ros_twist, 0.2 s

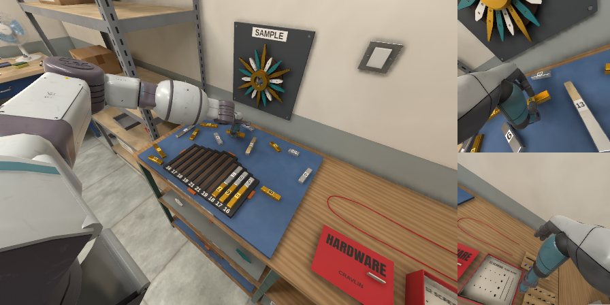R 557 -414 320, 0 0 -100, 100 0 0, 119, tips 21 -14 152, 30 130 154, 6 130 155. L 765 481 43, 11 5 -99, -91 -40 -12, 4, tips 24 -40 133, 27 -75 135, 9 -53 85. Base. Head 39 44. Camera 169 51 619, 56 45 -70, 63 -78 0

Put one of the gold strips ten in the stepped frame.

right_twist: {linear: {x: 0.000, y: 0.000, z: 0.000}, angular: {x: 0.00, y: 0.00, z: 0.00}}
right_gripper: {position: 0.119}
right_thumb: {thumb_x: 0.000, thumb_y: 0.000, thumb_z: 0.000}
right_index: {index_x: 0.000, index_y: 0.000, index_z: 0.000}
right_middle: {middle_x: 0.000, middle_y: 0.000, middle_z: 0.000}
left_twist: {linear: {x: -0.079, y: -0.035, z: 0.089}, angular: {x: 0.01, y: 0.00, z: -0.64}}
left_gripper: {position: 0.000}
left_thumb: {thumb_x: 0.000, thumb_y: 0.000, thumb_z: 0.000}
left_index: {index_x: 0.000, index_y: 0.000, index_z: 0.000}
left_middle: {middle_x: 0.000, middle_y: -0.001, middle_z: -0.008}
cmd_vel: {linear: {x: 0.000, y: 0.000}, angular: {z: 0.00}}
head: {pan: 0.00, tilt: 0.00}
